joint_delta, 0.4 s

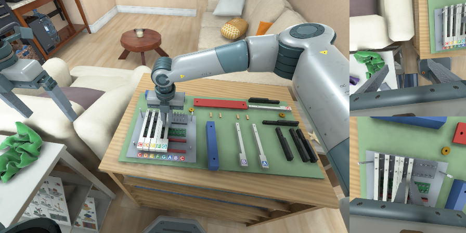R joints 94 5 -107 97 -88 73 -90, 534 77 47, 1 0 -100, 0 -100 0, 12. L joints 114 78 -95 133 -74 100 -124, 395 400 236, 0 0 -100, 0 -100 0, 128. Torso joints 666. Base. Camera 131 10 586, 64 6 -77, 9 -100 0

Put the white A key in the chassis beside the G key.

R508502506504509507499504 B500500500
